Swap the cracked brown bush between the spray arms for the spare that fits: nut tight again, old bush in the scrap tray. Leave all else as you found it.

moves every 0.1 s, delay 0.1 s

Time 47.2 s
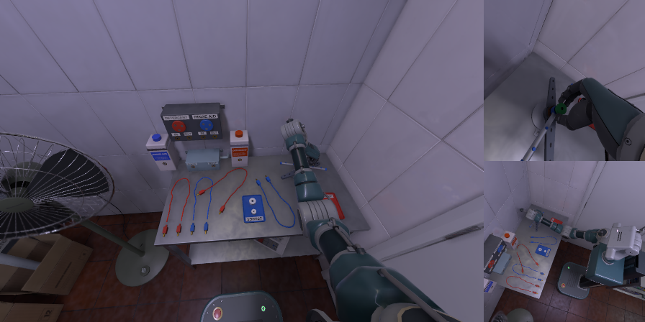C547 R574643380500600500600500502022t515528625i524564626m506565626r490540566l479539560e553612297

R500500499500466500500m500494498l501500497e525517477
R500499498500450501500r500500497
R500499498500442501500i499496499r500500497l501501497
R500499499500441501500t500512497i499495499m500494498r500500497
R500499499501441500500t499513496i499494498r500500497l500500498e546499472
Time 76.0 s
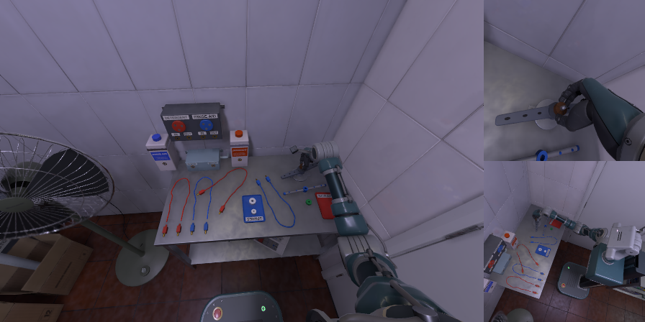C547 R574646380500600500520500598023t515527625i523566625m506564626r490541561l479540555e579618276

R509473480500497499500r500500497l500500498
R517493463500494500500
R522512450500491500500t501511497r500501498l500501498
R524521448500490500500t501512497i499495499
R524526447499490500500t501513496i499494498m500493497r499501499
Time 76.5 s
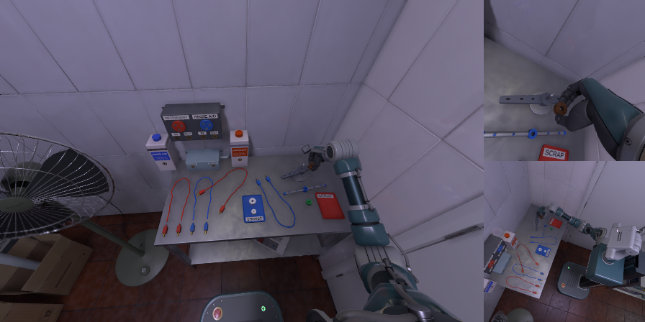C547 R582640365501600501511499599023t515527625i523566625m506564626r490541558l479541552e590620259

R524526447499491501500r499501499
R523526447500491500500e513499442
R522527450500491500500t500509498i500496499m500495498r500501499
R516531463500493500500r500501499
R510534478500496500500
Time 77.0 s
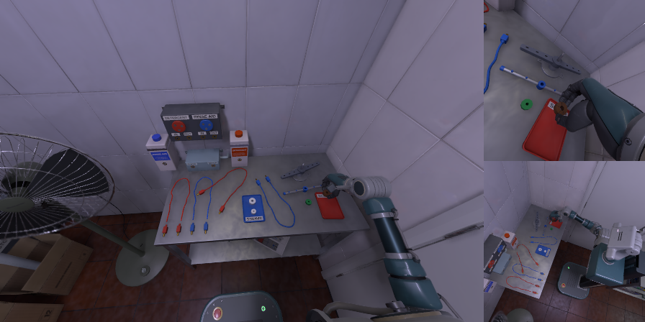C547 R594654339500600501494499600023t515527624i523566625m506564625r490542556l478542551e596619232

R504529490
R501518496499500500500
R499508499
hold
hold
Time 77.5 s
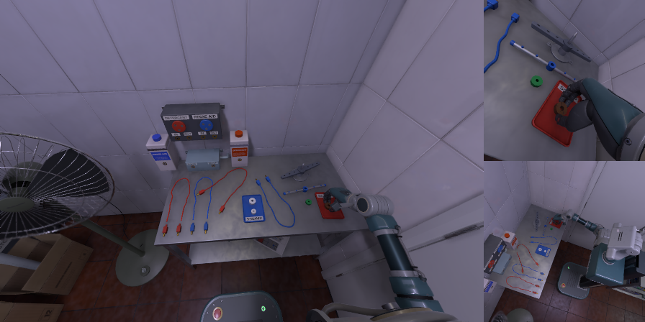C547 R596664335500600500492500600023t515527624i524566625m506564625r490543556l478542551e594620230

Rt500512497i499495499
Rt500514497m500494498
R499502500
R499503500
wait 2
R499501499500499500500t500507498i500497499m500497499
R499500499t501500500i500499500m500499500
R499499499t500499500i500501500m500501500
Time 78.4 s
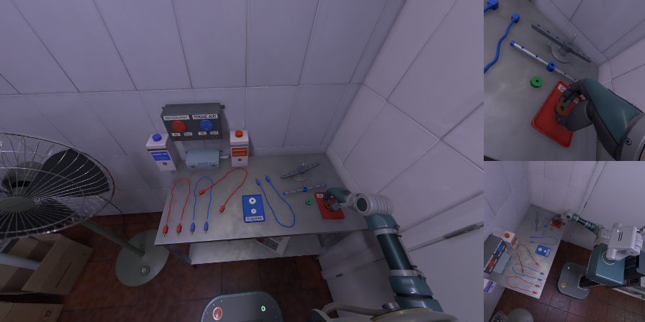C547 R596664336500600500491500600024t515527624i524566625m506564625r490543556l478542551e595620230

R499497499t500499500i500502500m500502500
R499488499t500498500i500503500m500503500
R496478501500499500500t500497500i500503500m500503500
R482473506500489500500t500492500i500508500m500509500r500500503l500500502
R466476513500478500500t500494500i500506500m500509500r500499504l500499503
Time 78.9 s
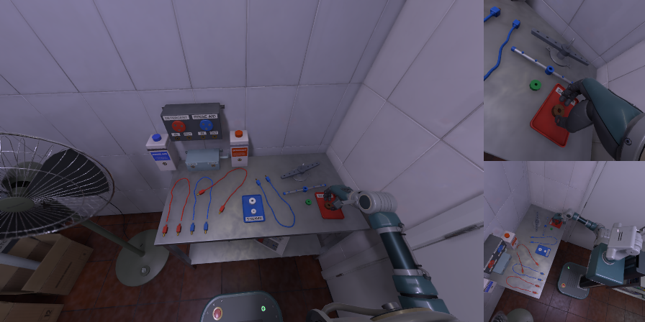C547 R593657336500600500486500599033t515522625i524571625m506569626r490542557l478542551e597618231

R452485519500468500500r500498507l501498506
R444493522500463500500l501498505e503495541
R441498523500460500500i500501500r500501503l500500503e495499548
R440498523500460501500r500500502l500500502e487501553
R440498523500460501500r500500502l500500502
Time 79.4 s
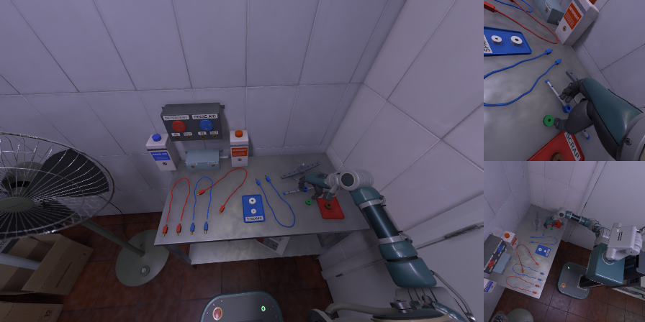C547 R566653347501600500430501571043t515518625i524575625m506576626r490541564l478540558e597615252

R439498523500460501500
R444497522501462501500
R450497519501467501500r500499501
R462498514500475500500
R474498509500483500500
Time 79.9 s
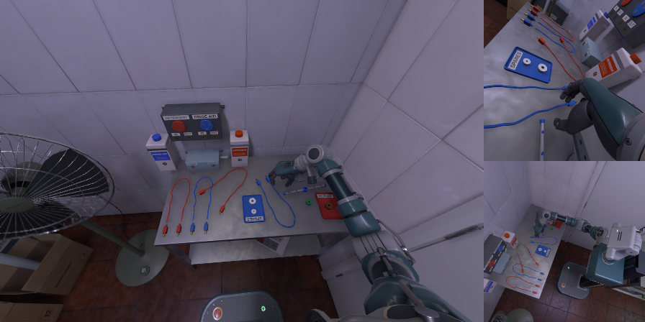C547 R540653357500600500402500517043t515518625i524576625m506576626r490540566l478539559e584614278

R487499504500491500500
hold
R499500499
hold
R498499498
R491501493
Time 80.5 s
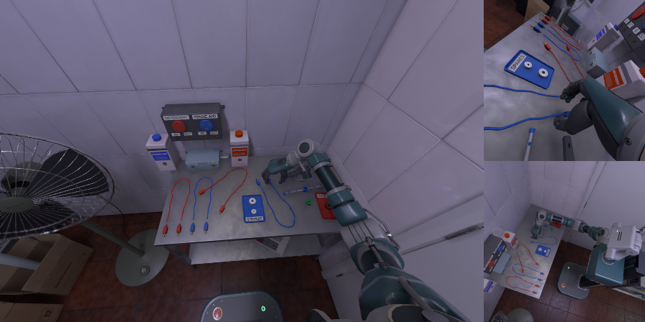C547 R536653358500600500400500509043t515518625i524576625m506576626r490540566l478539559e581613282

R482502486
R471504478
R464505474
R461506471
R462505471
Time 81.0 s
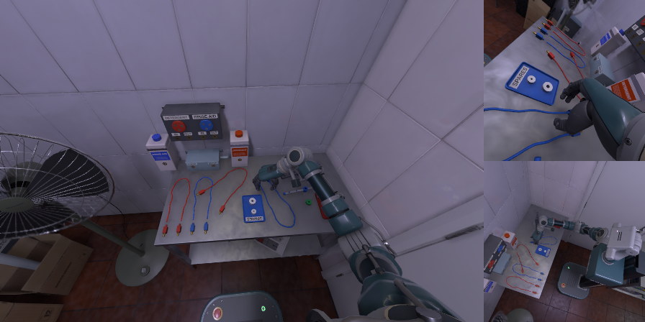C547 R522655348500600500400500510043t515518625i524576625m506576626r490540566l478539559e579618276

R467504475
R475503481
R486502490
hold
R499500499
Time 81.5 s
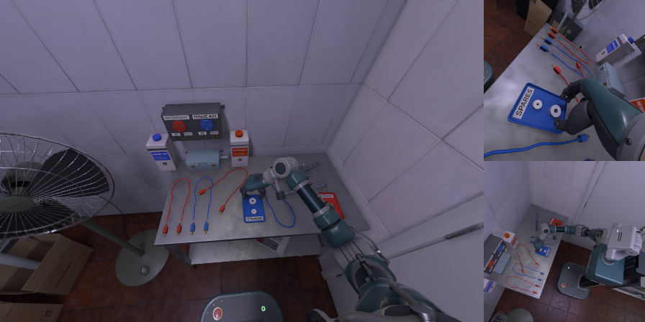C547 R512656340500600500400500510043t515518625i524576625m506576626r490540566l479539559e577622272

hold
R499501499t500503500i500498500m500497500
R500507499t500506500i500495500m500494500
R500513499
R500515499t500505500i500495500m500494500
R499513500t500505500i500496500m500494500
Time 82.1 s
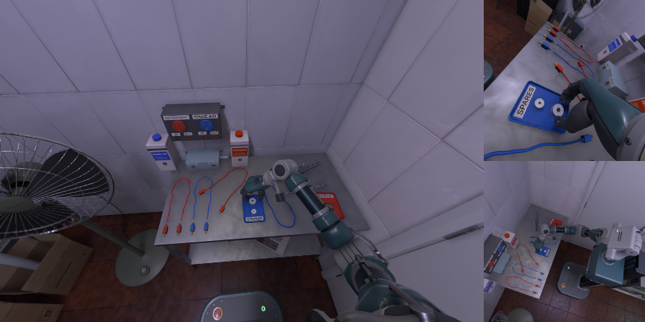C547 R512661340500600500400500510032t515524625i524571625m506570626r490540566l479539559e576623271

R499510500t500505500i500496500m500494500
R499506500t500505500i500496500m500494500
R500503499t500500499i500495500m500499499
Rt500502499i499500500m500498499
R500501499t500507498i499499499m500497498r500500499
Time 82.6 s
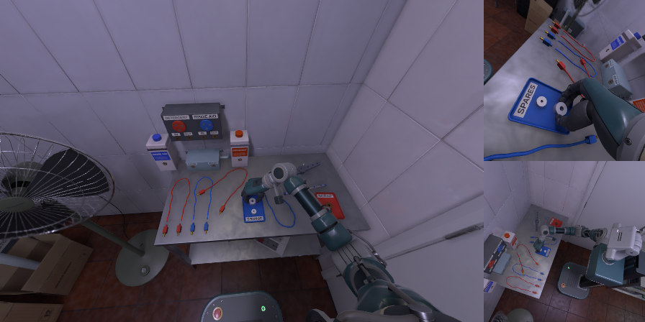C547 R512664340500600500400500510025t515525624i524566625m506565625r490540566l479539559e576623271

Rt501513498i499498499m500495499r500500497l500500498
Rt501511498i500496499l501500497
Rr500500497
Rt500510498i500495499m500493498r500500497l501501498
Rt501512497i499494499r500500497l501500498
R500498499t501513496m500493497r500500497l500500498
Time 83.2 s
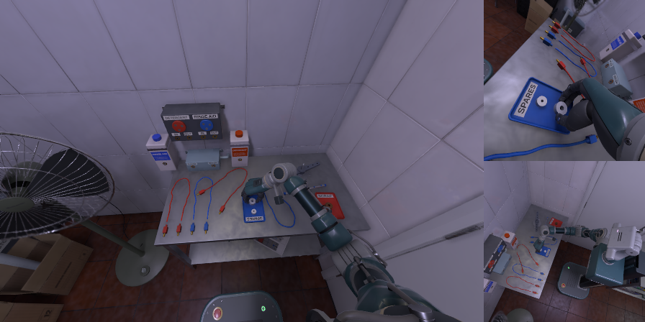C547 R512664341500600500400500510023t515528624i524566625m506565626r490540562l479540556e576623271

R500489499r500500497l500500498
R503477502500502500500l500500498
R514470510501512500500e508496500
R529470518500523500500t500512497i499494498r500501498l500501498e512496495
R542475525500532500500
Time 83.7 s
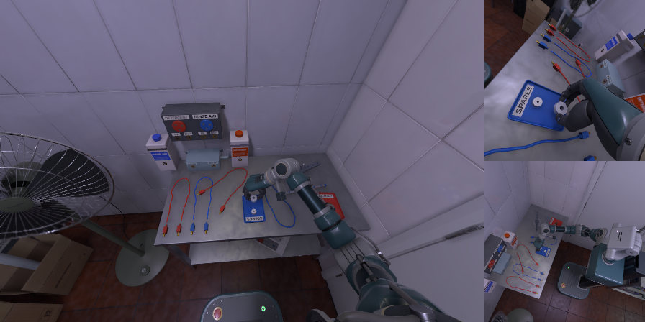C547 R516655343500600500402500520023t515528624i524566625m506565625r490540559l479540553e579622270

R549479530500537500500
R551482532500540499500r500501499l500501499
R552482532500541499500
R552482532501541499500
R553482532501541499500t501513497r499502499e499498505
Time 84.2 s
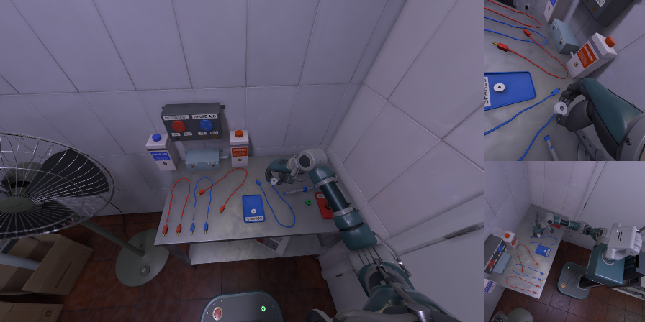C547 R541645359500600500436500577023t515528624i524566625m506565625r490541557l478542551e585619268

R552482533501541499500
R551482532500540499500
R548483530500538499500
R543486526500534499500
R530496519500524499500
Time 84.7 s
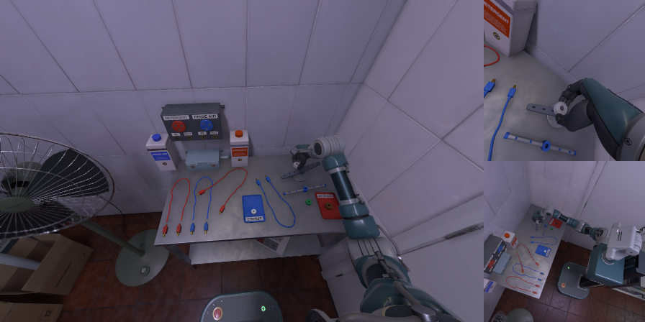C547 R568636375499600500501500600023t515528624i524566625m506565625r490543556l478542551e582616276

R517506511500514499500
R506508504501506499500
hold
R499500499500500499500
hold
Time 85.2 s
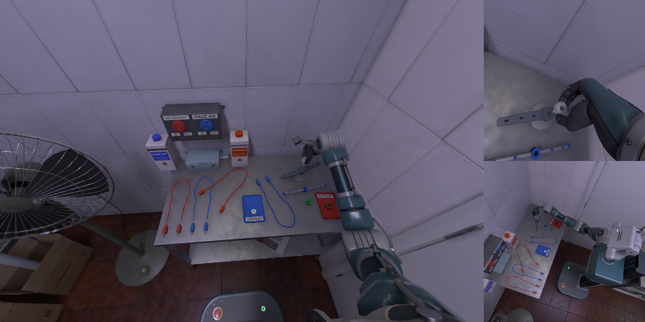C547 R575638380500600500520500598023t515528624i524566625m506565625r490543556l478542551e580616278

hold
R499505500
R500511500
R499514499
R499514499
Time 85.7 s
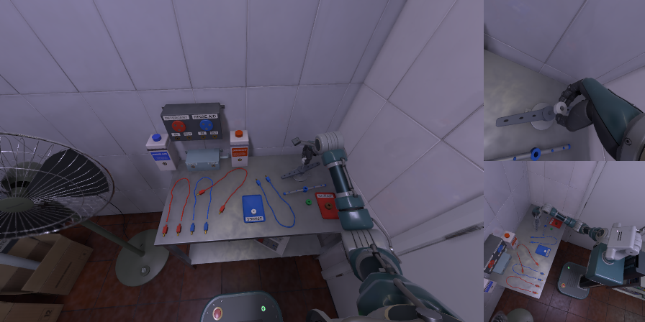C547 R575641380500600500519500598023t515528624i524566625m506565625r490543556l478542551e580617277

R499518499
R500522499
R500524498
R499525498
R500514500m500495499
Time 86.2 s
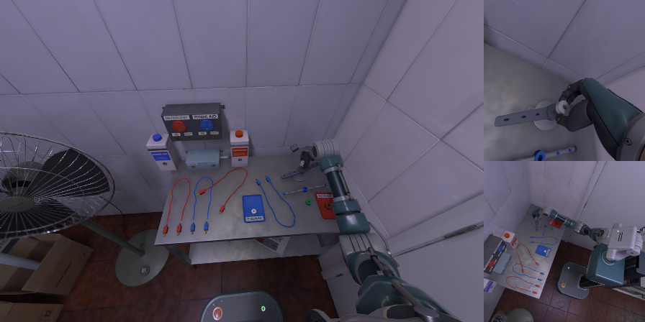C547 R575650380500600500519500598017t515531624i523564624m506562624r490543556l478542551e579619275

Rt501507498i500499500m500498500
Rt501507498m500499500
hold
Rt500507498i500498500m500498500
Rm500499500
Rt500501500i500503501m500504501r500499502l500499501
Rt500490501i501511501m500513502r500499504l501498505
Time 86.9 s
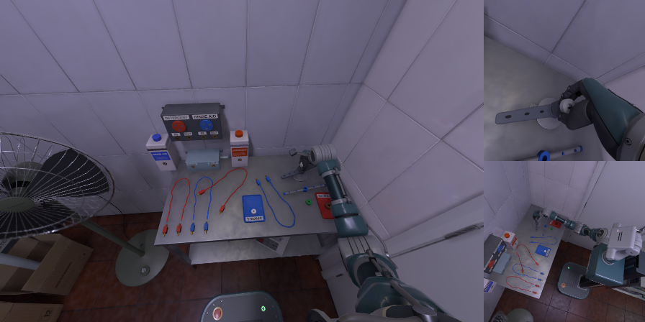C547 R575653380500600500519500598009t516535623i523560624m506557623r490543556l478542551e578620275

R499498500t499484502i501515502m500518502r500498508l500499505
Rt500484501i501514501r500499505l500499504
R499498499i500507500
Rt500496500i500502500r500500502l500500502
Rl501500502
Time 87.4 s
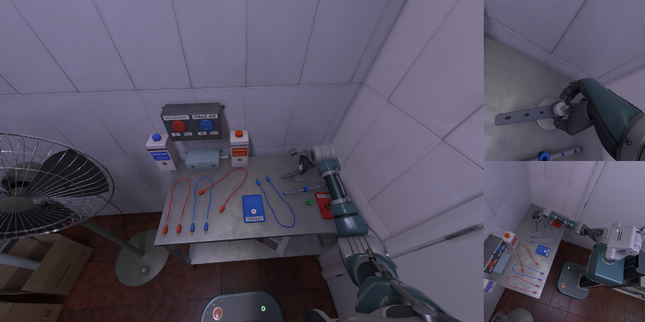C547 R575652380500600500519500598043t515518624i524576625m506575625r490541564l478540557e578620275

Rr500500502
Rr500500502l501500501
R499498499l500500501
hold
Rl500499501
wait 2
R499487499t500501500i500499500
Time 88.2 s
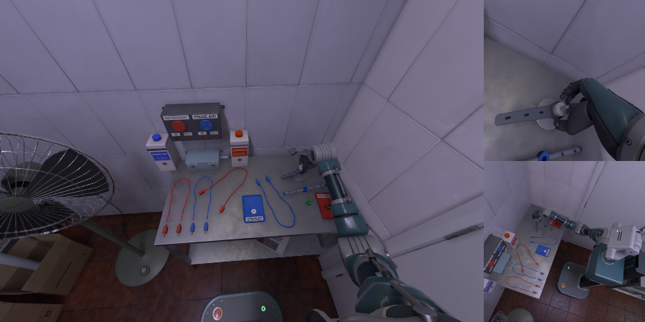C547 R574652380500600500519500598043t515518624i524576626m506575625r490541566l478539560e578620275

R499473498t500505499i500497499m500498499r500500499
R500461493501497500500t500502500i500498500m500498500r500499500
R500461483500492500500t500504500i500498500m500498500
R502478464500482500500t500499500i500500501
R502502449500473500500
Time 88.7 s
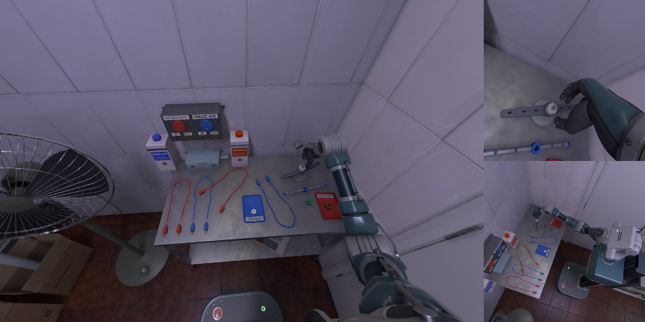C547 R575637373501600500508499600037t515521624i524573626m506573625r490540566l478539560e585617271

R502527450500474501500
R501540462499480501500
R500542478499488500500i500500499
R500534490
R499520497
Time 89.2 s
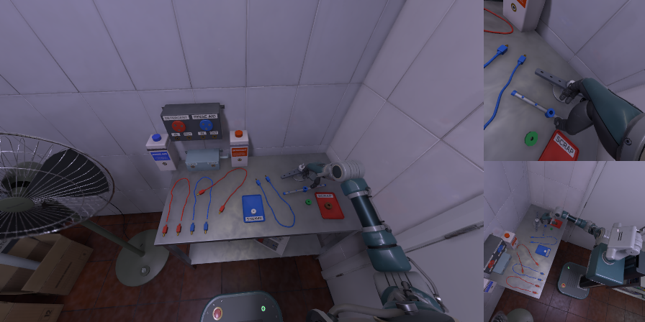C547 R576654357500600500477500597039t515520624i524573625m506573625r490540566l478539560e592620254

hold
hold
hold
R499507499t500504500i500496500m500495500
R499515499500501501500
R499517498m500495500
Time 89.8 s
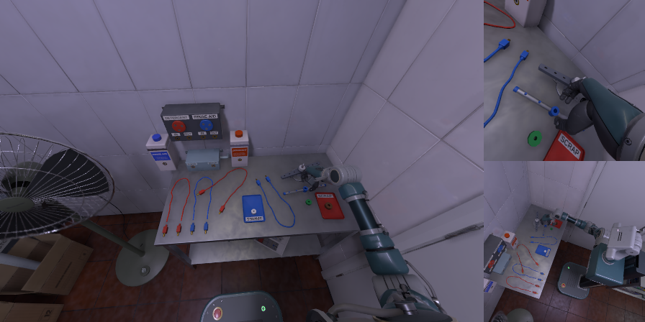C547 R576658357500600500478500597035t515521624i524572625m506571625r490540566l478539560e591621253

R499514499t500503500i500496500m500495500
R499510499t500503500i500496500m500495500
R499507499t500503500m500495500
Rt500503500i500496500m500495500
Rt500503500i500496500m500495500
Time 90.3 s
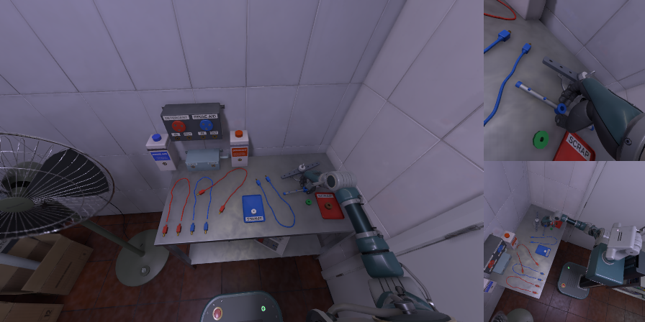C547 R575664357499600500478500598024t515526624i524566625m506563625r490540566l478539560e589622252

Rt500503500i500496500m500495500
Rt500504500i500496500m501500500
Rt500499500i500496500
Ri500498500
Rt500505499m499495499
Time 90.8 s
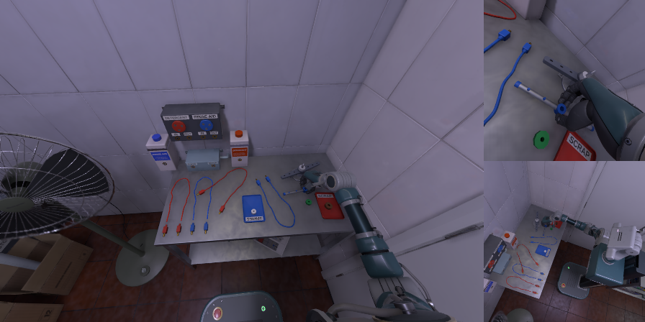C547 R575664357499600500478500598020t515527624i524561625m507561626r490540566l478539560e589622252

Rt501511498i499498499m499494498r500500497l501500497
R500498499t500508499i499500500m500496499
R500489500t500508499i499498499m500497499r500500497
R499477500t500508498i499496498m500496498r500500497l501501497
R499461504500502499500t500509497i499495498
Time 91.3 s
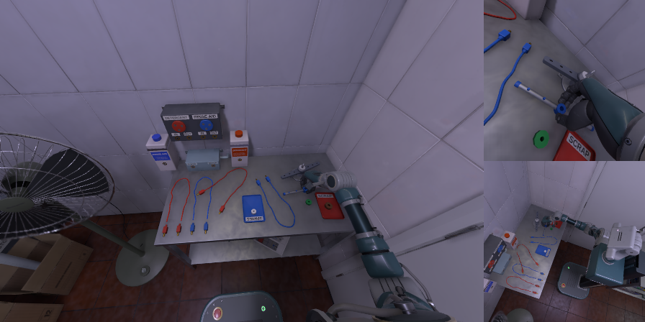C547 R575661357499600500479500598017t515529625i524562625m506559626r490540563l479539557e590621252

R499451510500505499500m500495498r500500497
R499449522500511500500t501510497m500495498r500501497l500500498
R498455533500517500500t501512497i499494499m500494498l500500498e486494541
R497466541500522500500r500501497l500500498
R496477543500523500500i499494498l500501498
